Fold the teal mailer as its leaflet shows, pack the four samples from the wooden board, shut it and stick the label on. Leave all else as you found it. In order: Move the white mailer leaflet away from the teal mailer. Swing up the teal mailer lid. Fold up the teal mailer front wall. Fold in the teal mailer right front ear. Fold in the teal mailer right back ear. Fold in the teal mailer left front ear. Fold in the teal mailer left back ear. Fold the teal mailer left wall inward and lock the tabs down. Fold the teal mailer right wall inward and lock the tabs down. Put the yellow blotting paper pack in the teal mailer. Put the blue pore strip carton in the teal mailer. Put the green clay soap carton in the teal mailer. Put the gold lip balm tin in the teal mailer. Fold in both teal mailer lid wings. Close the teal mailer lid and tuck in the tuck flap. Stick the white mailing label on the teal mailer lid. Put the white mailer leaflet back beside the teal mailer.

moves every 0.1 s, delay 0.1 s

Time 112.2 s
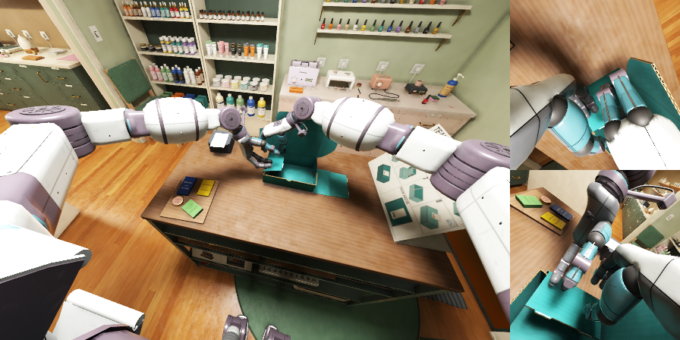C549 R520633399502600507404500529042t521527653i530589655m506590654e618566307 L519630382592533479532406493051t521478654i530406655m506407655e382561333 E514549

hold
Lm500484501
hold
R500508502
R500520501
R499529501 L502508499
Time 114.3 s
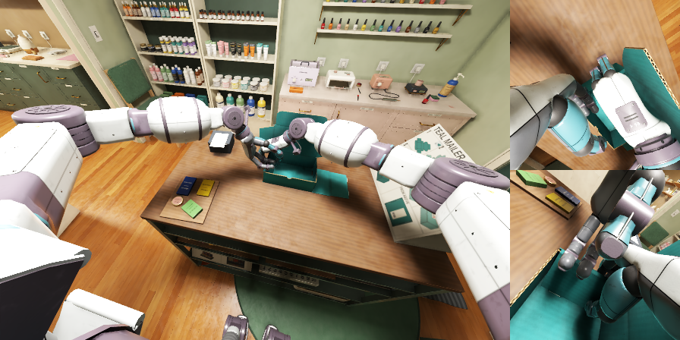C549 R519654399502600507404500529028t522535653i530582654m506584653e613578305 L522629380592532476531405493056t521478654i530406655m505397655e383561334 E514549

R496500501t500509498i500494499m500497500 L500493500m500503500
R496501500t500508498i500492498 Lm500509499
R497502500t500508498i500492498m500497499 Lm500509499
Rt501510498i499492498m500496499 Lm500507499
R499502500i499491498
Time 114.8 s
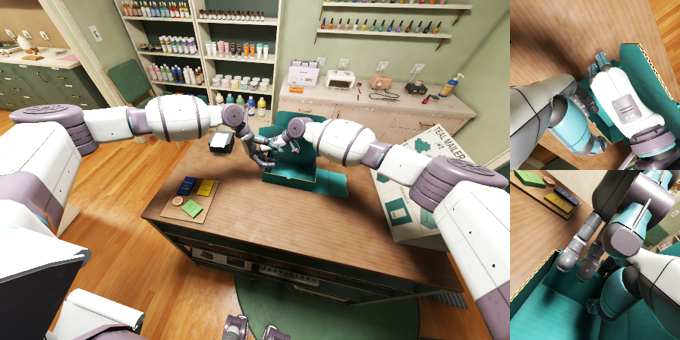C549 R518654400502600507404500529021t521538652i530579653m506581653e612578306 L522627380592531476530405492052t521478654i530406655m505405655e383561334 E514549

Rt501512497m500496499
Rt501513496i500489497m500495499
Rt501515496i500489497
Rt502516496i500488497m500495499
hold
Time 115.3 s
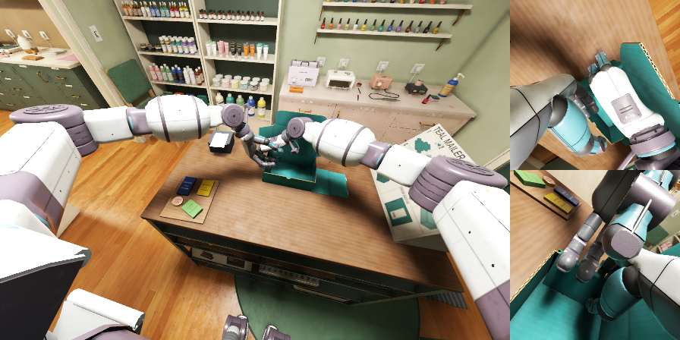C549 R518654400502600507404500529019t521539652i530578654m506580654e612578306 L522627380592531476530405492051t521478654i530406655m505407655e383561334 E514549

Rt502518495i500487496m501494498
Rt502519494i500486495m501492497
Rt502520494i500485495
hold
Rt502522493i499484495m500492497
hold
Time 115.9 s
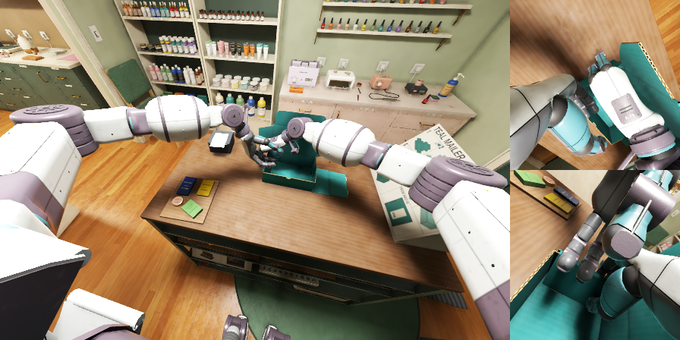C549 R518654400502600507404500529018t521540652i530578654m506580654e612578306 L522627380592531476530405493051t521478654i530406655m505407655e383561334 E514549

Rt502523492i499483494m500491497
hold
Rt503525491i500482493m500491496
R499501499 L500502499
Rt503526490i499481493m501490496
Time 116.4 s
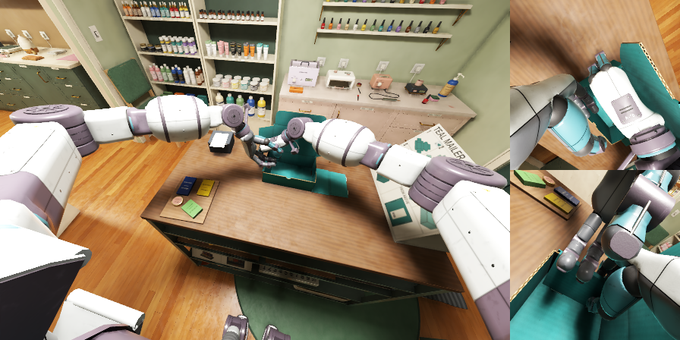C549 R517654400502600507404500529017t521540652i530577654m506579654e612578306 L522627380592531476530405493051t521478654i530406655m505407655e383561334 E514549

R499500499
Rt503527490i499481493m501490496
hold
Ri500482493m500491496
Rm500492497
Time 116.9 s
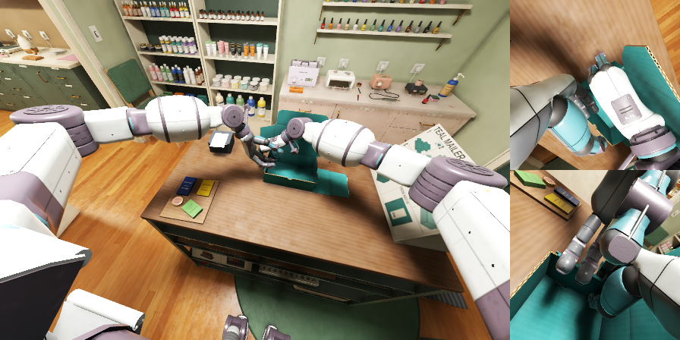C549 R517654399502600507404500529004t522548650i530571652m507574652e612578306 L522627380592531476530405493051t521478654i530406655m505407655e383561334 E514549

Rt502521492
Ri499483494
Rt502522492m500492497
hold
Rt503524491i500482493m500491497
hold
